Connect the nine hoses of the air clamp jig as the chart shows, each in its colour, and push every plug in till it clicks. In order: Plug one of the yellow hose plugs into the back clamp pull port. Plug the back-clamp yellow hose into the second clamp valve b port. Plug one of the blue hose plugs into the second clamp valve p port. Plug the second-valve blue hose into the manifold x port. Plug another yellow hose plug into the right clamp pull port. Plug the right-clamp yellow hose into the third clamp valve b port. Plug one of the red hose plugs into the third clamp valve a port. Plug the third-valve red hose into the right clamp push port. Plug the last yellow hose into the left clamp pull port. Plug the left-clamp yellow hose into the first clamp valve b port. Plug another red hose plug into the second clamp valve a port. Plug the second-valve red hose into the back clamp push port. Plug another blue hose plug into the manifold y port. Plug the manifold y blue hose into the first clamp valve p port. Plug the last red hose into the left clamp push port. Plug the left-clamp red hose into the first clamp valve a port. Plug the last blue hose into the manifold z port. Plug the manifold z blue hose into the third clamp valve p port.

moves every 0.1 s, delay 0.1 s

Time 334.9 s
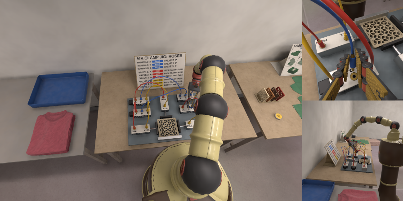C559 R579744386481568429403499525015e573619365

R500514506
R499517504
R499513502
R499506500
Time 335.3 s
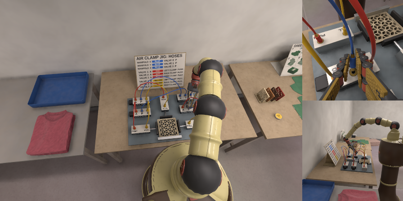C559 R579750388481568429403499525015e573627366

hold
hold
R500500499
R500501501
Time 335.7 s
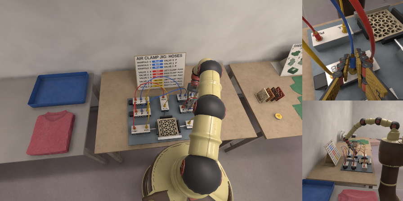C559 R579751389481568429403499525015e573628366

R501500505
R502499509
R503499511
R503501512
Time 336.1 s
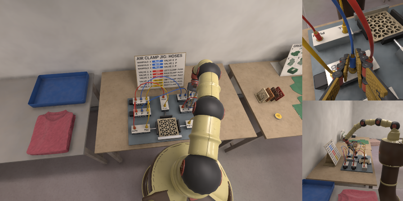C559 R580750392481567428403499525015e574632368

R502504509
R501507503
R500506499
R499507497
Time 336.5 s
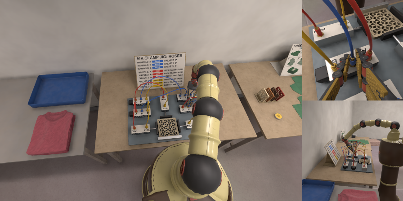C559 R581752394481567428403499525015e573635367

R498508496
R498507495
hold
hold
R499501497
